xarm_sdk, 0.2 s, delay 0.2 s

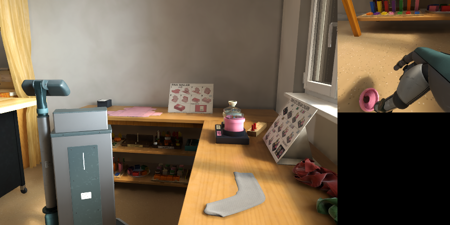R 602 103 96, 40 56 -73, 82 -58 0, 55, tips 15 -1 124, 15 94 125, 6 43 74. Base. Camera -1382 -76 1224, 95 -26 -19, -26 -96 -1
arm.set_servo_cartesian([601.5, 102.9, 95.8, 179.7, -43.3, 54.9])
arm.set_gripper_position(484)
arm.move_thumb(15.3, -1.0, 124.2)
arm.move_index(15.1, 94.0, 125.3)
arm.move_middle(6.2, 43.5, 74.3)
base.move(0.0, 0.0, 0.0)

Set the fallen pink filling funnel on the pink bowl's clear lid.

arm.set_servo_cartesian([599.0, 127.5, 92.2, 179.8, -43.3, 57.2])
arm.move_thumb(15.4, -0.5, 124.0)
arm.move_index(15.2, 94.2, 125.2)
arm.move_middle(6.2, 43.5, 73.9)
base.move(-0.2, 0.0, 0.0)
